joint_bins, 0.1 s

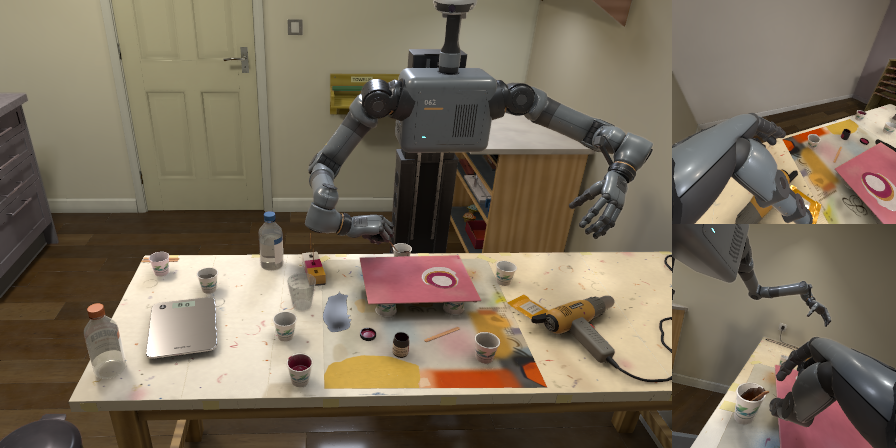R joints -10 34 9 111 107 -97 -57, 355 -222 878, -27 55 -79, 25 83 50, 13, tips 17 25 123, 25 67 125, 6 44 75, -13 40 66. L joints 13 68 -4 116 91 -59 32, 558 245 1054, -10 -61 -79, -99 16 0, 96, tips 17 13 122, 29 -106 123, 6 -107 125, -18 -107 121. Torso joints 678. Base. Camera 1731 -465 1683, -88 6 -48, 6 100 1

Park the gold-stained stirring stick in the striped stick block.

127 127 127 130 126 129 128 37 128 128 128 128 128 128 128 128 128 128 128 128 128 128 128 128 128 128 128 255 128 128 128 128 128 128 128 128 128 128 128 128 128 128 128 128
